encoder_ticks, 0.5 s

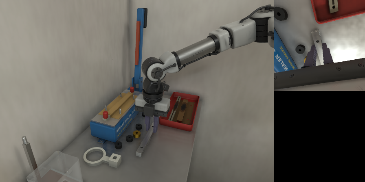R joints 55 99 -109 113 -89 69 125, 687 -14 23, 0 -1 -100, -93 -37 0, 17. Torso joints 688. Base. Camera 345 405 428, 64 -64 -43, -71 -71 0
2674,3177,808,3338,1037,2837,3468,17,688,0,0,2048

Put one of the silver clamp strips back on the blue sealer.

2688,3214,854,3350,1086,2865,3457,9,688,0,0,2048
